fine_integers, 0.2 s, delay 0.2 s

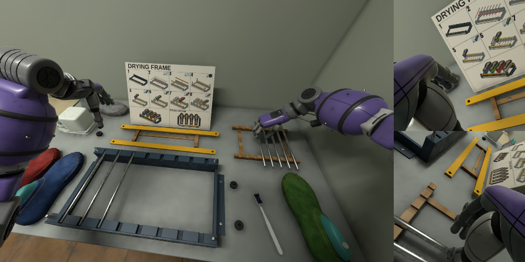R 507 -350 63, 0 1 -100, 23 97 1, 20, tips 15 29 124, 24 64 126, 7 64 126, -10 40 66. L 552 250 230, 0 0 -100, -100 0 0, 96, tips 15 12 123, 21 -106 124, 4 -106 125, -12 -107 122. Base. Head -7 49. Camera 148 -10 551, 66 -9 -75, -13 -99 0
50734,-34989,6263,-3677,-31195,-131,2014,1514,2919,12433,2403,6438,12552,664,6428,12562,-978,4028,6572,55186,24988,22954,-22205,22204,-33,9600,1515,1203,12308,2108,-10568,12423,402,-10621,12529,-1249,-10689,12154,0,0,0,-1297,8481

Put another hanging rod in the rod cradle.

51092,-34953,2956,-3809,-31175,-12,2022,1524,2869,12436,2401,6442,12551,662,6433,12559,-977,4047,6505,55190,24981,22942,-22206,22205,-30,9600,1515,1203,12308,2108,-10567,12423,402,-10620,12530,-1250,-10691,12154,-12,17,-2,-1297,8484
